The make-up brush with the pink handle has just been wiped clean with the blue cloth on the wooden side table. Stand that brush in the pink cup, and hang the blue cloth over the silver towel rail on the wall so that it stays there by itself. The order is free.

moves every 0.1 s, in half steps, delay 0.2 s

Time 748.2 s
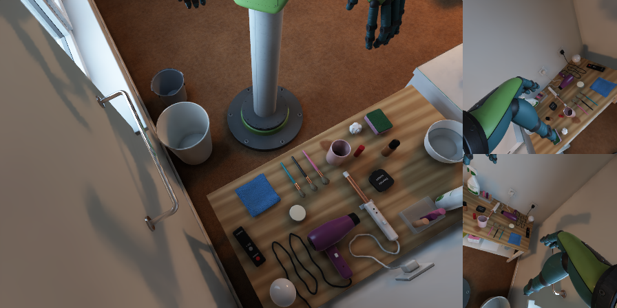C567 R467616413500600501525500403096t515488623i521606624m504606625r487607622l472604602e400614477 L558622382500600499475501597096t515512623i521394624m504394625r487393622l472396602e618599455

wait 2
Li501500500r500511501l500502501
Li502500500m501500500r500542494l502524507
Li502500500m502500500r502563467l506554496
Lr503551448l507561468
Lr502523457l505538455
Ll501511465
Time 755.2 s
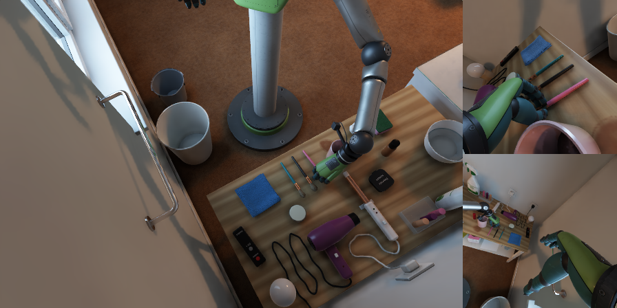C567 R467616413500600501525500403096t515488623i521606624m504606625r487607622l472604602e400614477 L561771346500600500587500549008t515468625i523444625m506444625r490460565l479461559e605710434

Lt501482494r500500497
Lr500500497l500500498
Lr500500497l500500498
hold
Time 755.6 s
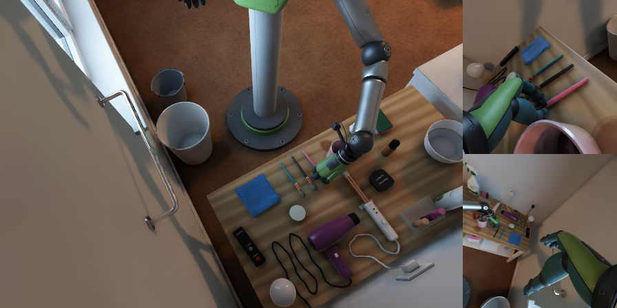C567 R467616413500600501525500403096t515488623i521606624m504606625r487607622l472604602e400614477 L561771346500600500587500549007t515467624i524444625m507444625r490460560l479460555e605710434

L498500502r500499497l500499498
L498488502
L500472500498500500500
L502456500m499509496r499499499l500499498
L502444502494500496500
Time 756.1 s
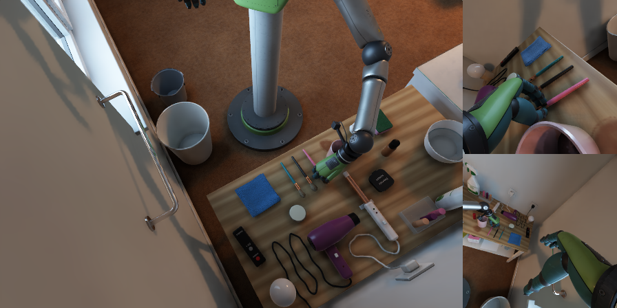C567 R467616413500600501525500403096t515488623i521606624m504606625r487607622l472604602e400614477 L560769346500600500587500549007t515467624i524444625m507444625r490459557l479459552e606710435

L504434504485500491500
L504432506477500488500r500498499
L505432508473500484500
L505434508469500482500
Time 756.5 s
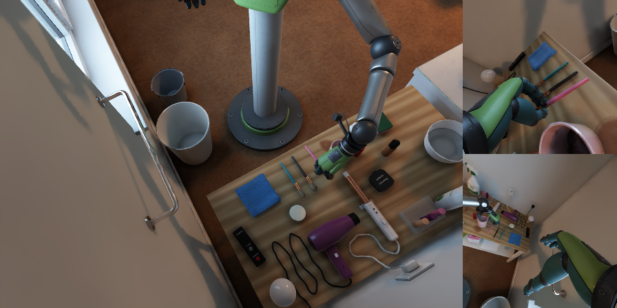C567 R467616413500600501525500403096t515488623i521606624m504606625r487607622l472604602e400614477 L561755346506599489587500549007t515467624i524444625m507444625r490458556l478459551e614705438

L507434508469500484500
L509436509469500484500
L509440511469500482500
L511446511469500482500
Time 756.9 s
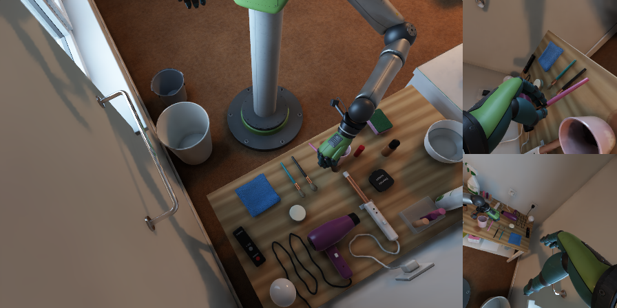C567 R467616413501600501525501403096t515488623i521606624m504606625r487607622l472604602e400614477 L563740347519592466587500549007t515467624i524444625m507444625r490457556l478459551e623697443

L515452511469500482500
L519460513469500482500
L521466515469500482500
L523470514469500482500
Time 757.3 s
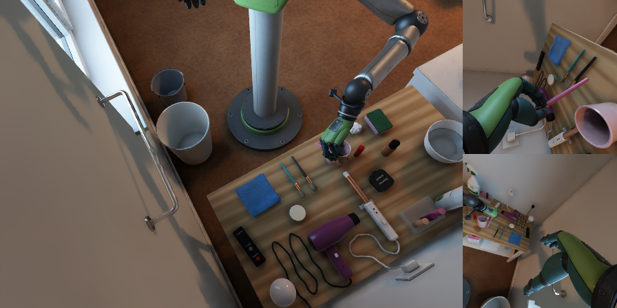C567 R467616413501600501525501403096t515488623i521606624m504606625r487607622l472604602e400615477 L567729349531578445587500549007t515467624i524445625m507444625r490457556l478459551e630691449

L525476516469500482500
L527480518469500482500
L529484518469500482500
L531486516469500482500
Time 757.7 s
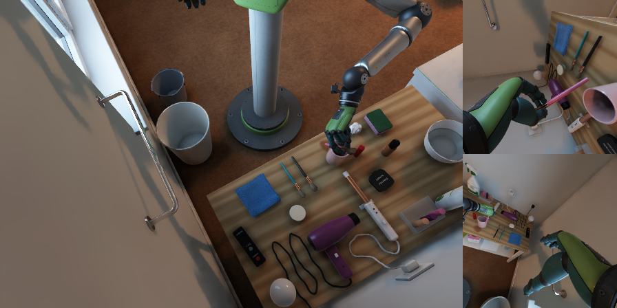C567 R467616413501600501525500403096t515488623i521606624m504606625r487607622l472604602e400615477 L572722352540558429587500549007t515467624i524445625m507444625r490457556l478459551e633693458

L531486516471500482500
L527488514473498484500
L519492511479498489500
L513496507487500493500
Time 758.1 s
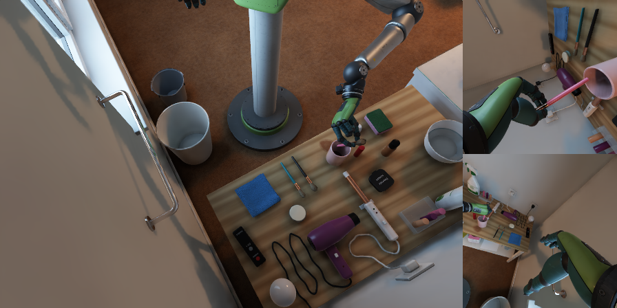C567 R467616413501600501525500403096t515488623i521606624m504606625r487607622l472604602e400615477 L579718355546535418587500549007t515467624i524445625m507444625r490457556l478459551e632702471

hold
hold
hold
hold
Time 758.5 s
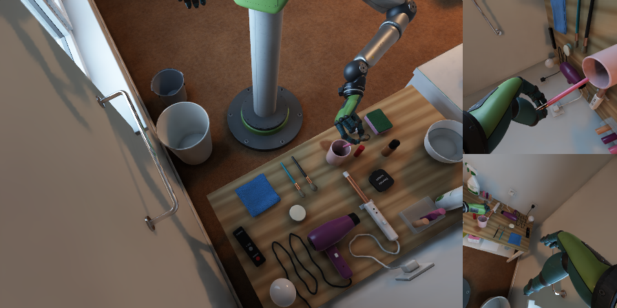C567 R467616413500600501525500403096t515488623i521606624m504606625r487607622l472604602e400614477 L581717356547529417587500549007t515467624i524445625m507444625r490457556l478459551e631704475

L497500486
L492500468
L488500445
L485500431
L483500423
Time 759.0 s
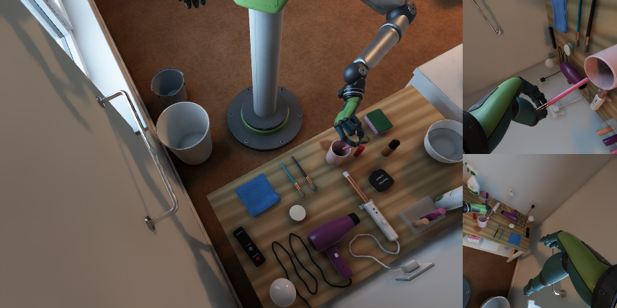C567 R467616413500600501525500403096t515488623i521606624m504606625r487607622l472604602e400614477 L579717351547529417587500549007t515467624i524445625m507444625r490457556l478459551e629705468

L481502425
L486522443
L490544465
L493558488
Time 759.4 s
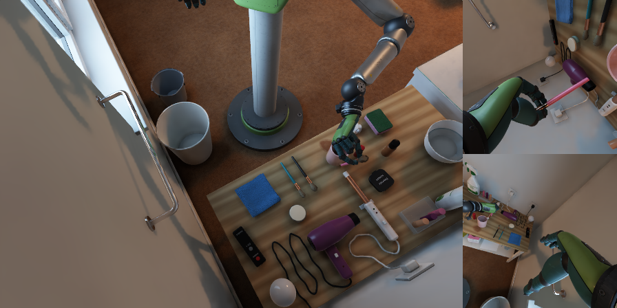C567 R467616413500600501525500403096t515488623i521606624m504606625r487607622l472604602e400614477 L576718335548529417587500550007t515467624i524445625m507444625r490457556l478459551e623706454

L496564502
L495568510
L493566513
L493554513
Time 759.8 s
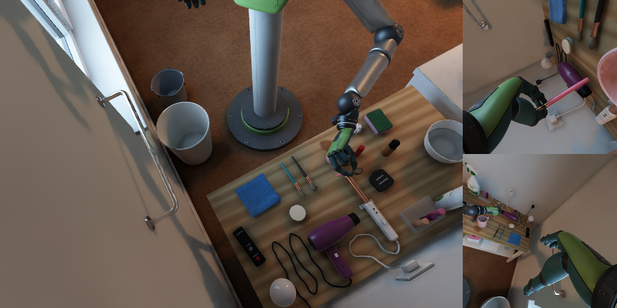C567 R467616413500600501525500403096t515488623i521606624m504606625r487607622l472604602e400614477 L575731333547529417587500549007t515467624i524445625m507444625r490457556l478459551e617715457

L495546508
L498534504
L500524502t501487496i498506498m499507497
L500514502t500495499i499502499m500502499
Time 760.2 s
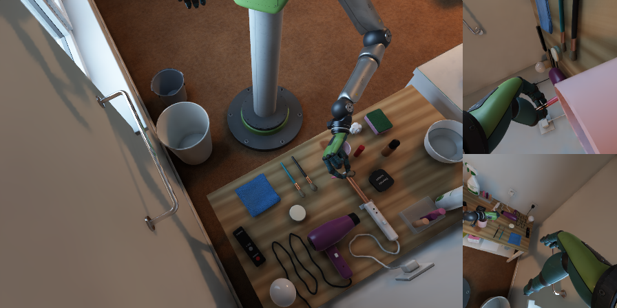C567 R467616413500600501525500403096t515488623i521606624m504606625r487607622l472604602e400614477 L573743335547529417587500549007t515467624i524445625m507444625r490457556l478459551e612721461

Lt500501500i500499500m500499500
Lt500501500
Lt500502500i500498500m500498500
Lt500502500i500498500m500498500
